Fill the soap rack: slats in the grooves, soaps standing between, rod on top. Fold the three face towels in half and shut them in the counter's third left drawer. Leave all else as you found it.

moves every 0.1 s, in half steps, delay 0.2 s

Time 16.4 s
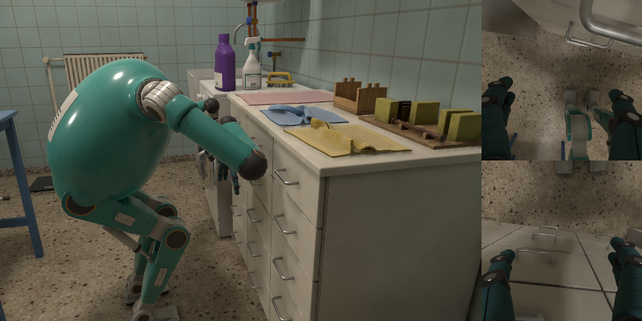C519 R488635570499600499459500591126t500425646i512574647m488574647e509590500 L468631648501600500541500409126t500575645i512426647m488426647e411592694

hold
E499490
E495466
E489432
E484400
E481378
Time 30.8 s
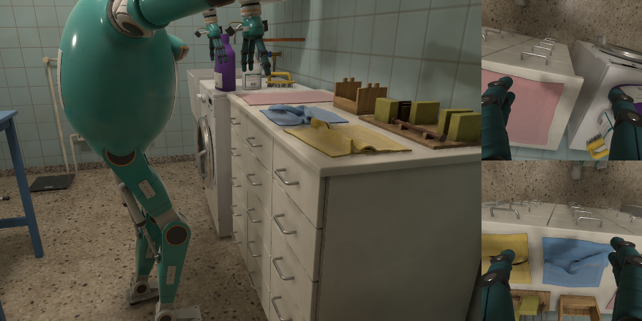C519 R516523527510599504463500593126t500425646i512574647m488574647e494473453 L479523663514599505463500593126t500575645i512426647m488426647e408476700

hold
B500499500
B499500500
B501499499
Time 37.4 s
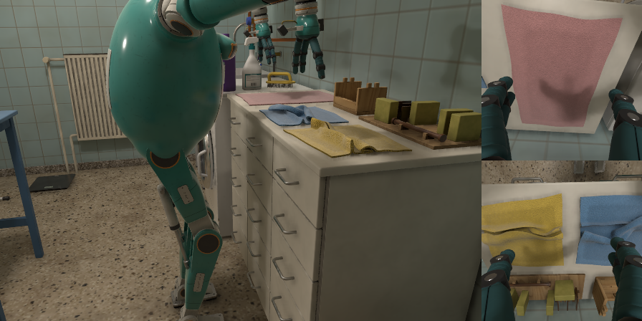C519 R549523510510599502474500597126t500425646i512574647m488574647e519473438 L528523649514599504474500596126t500575645i512426647m488426647e462476693

R567500534501502494500i500488500m500488500
R569500536501502492500t500510499i500489499m500489499
R567498534503502492500t500503500i500501500m500501500
R565498534503502492500t500507502i500494501m500494501
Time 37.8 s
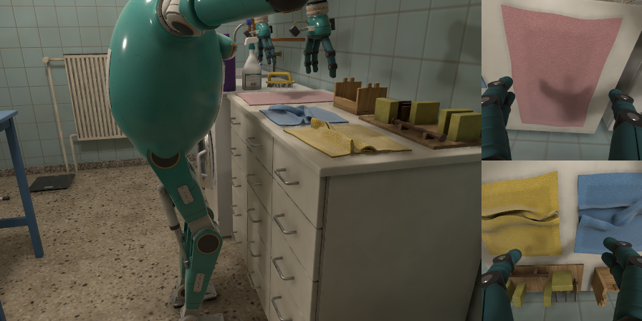C519 R563523516515599503475500597107t500437646i512561647m488561647e528478445 L528523649514599504474500596126t500575645i512426647m488426647e462476693

R565500534501500492500t500499500i500498500m500498500
R567502534501500492500t500501499
R569500534503502492500t500500499i500502499m500502499
R566500532503502492500t500510501i500493501m500493501
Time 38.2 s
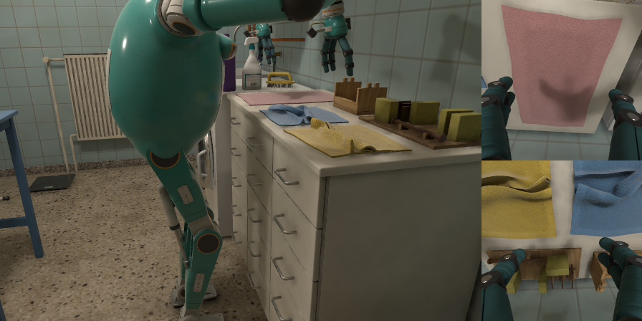C519 R577523523520598505476500597102t500439646i512558647m488558647e536481454 L528523649514599504474500596126t500575645i512426647m488426647e462476693

R567498534501500492500t500501500i500499500m500499500
R567500534501500490500t500506501i500494501m500494501
R567500534503502490500t500496499i500503499m500503499
R562500531503502492500
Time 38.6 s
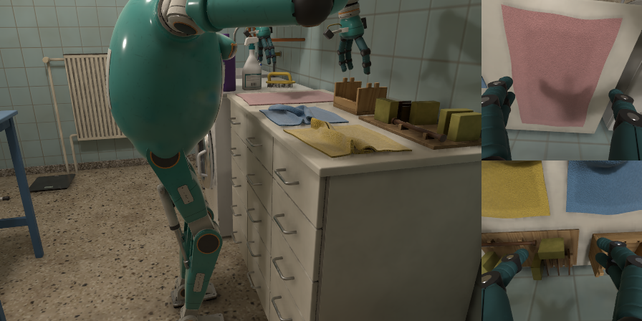C519 R592523530525597506476500597095t500444646i512556647m488556647e542483464 L528523649514599504474500596126t500575645i512426647m488426647e462476693

R539498519i500503499m500503499
hold
R500500500
hold
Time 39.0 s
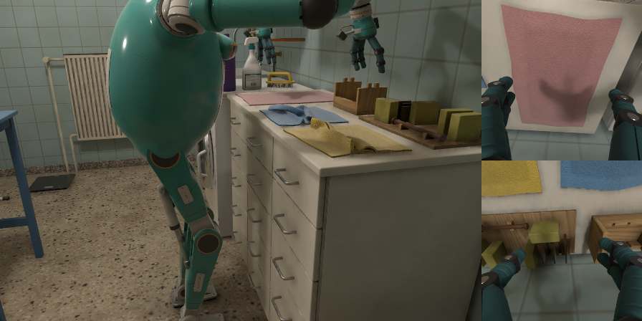C519 R600523535528596507477500597100t500441646i512558647m488558647e544484470 L528523649514599504474500596126t500575645i512426647m488426647e462476693

hold
hold
R500502502
R500504502
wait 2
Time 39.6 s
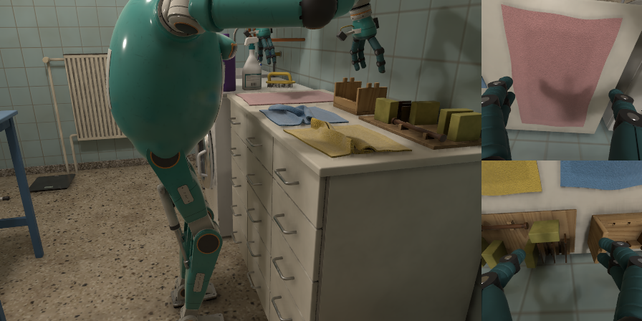C519 R600523535529596507477500597100t500441646i512558647m488558647e544484470 L528523649514599504474500596126t500575645i512426647m488426647e462476693

hold
R517508504500500496500t500511500i500491500m500491500
R533516510501500494500t500514500i500488500m500488500
R542522513501500494500t500513500i500488500m500488500
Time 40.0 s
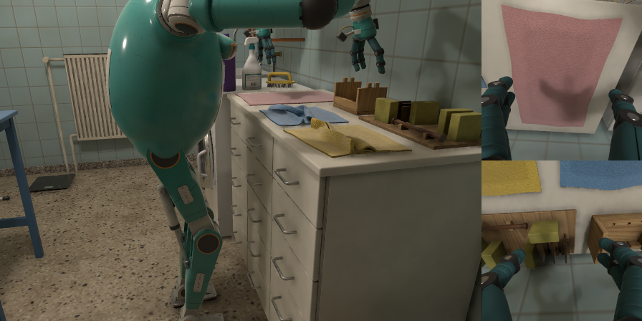C519 R602524535530595507477500597097t500442646i512557647m488557647e545484470 L528523649514599504474500596126t500575645i512426647m488426647e462476693

R542520515501500494500i500488500m500488500
R540520515501500494500i500488500m500488500
R540520515503500492500t500502500i500488500m500488500
R542520513503502492500t500505500i500488500m500488500e507504521
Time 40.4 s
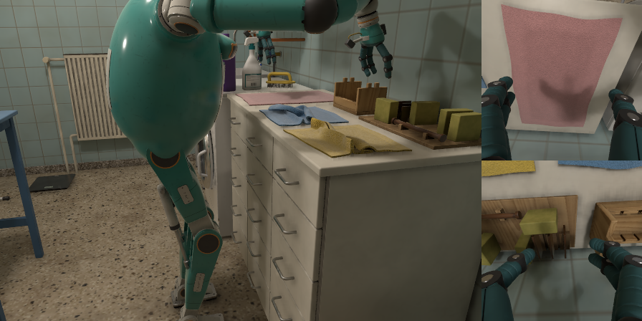C519 R610528538533594508477500597072t500454646i512543647m488543647e546486474 L528523649514599504474500596126t500575645i512426647m488426647e462476693

R540520511501502494500t500508500i500488500m500488500
R531520508t500511500i500488500m500488500
R521524507t500512500i500489500m500489500
R517526504t500512500i500495500m500495500
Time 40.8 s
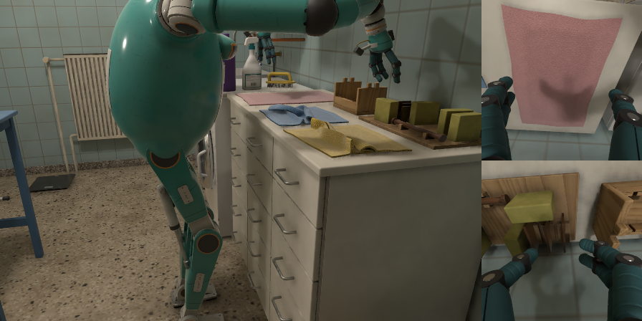C519 R619533540537592508478500598049t500462646i512528647m488528647e548488481 L528523649514599504474500596126t500575645i512426647m488426647e462476693

R517526504t500512500i500495500m500495500
R517524504t500503499
R515524504t500509497i500490498m500490498
R510516503500500498500t500502500i500499500m500499500
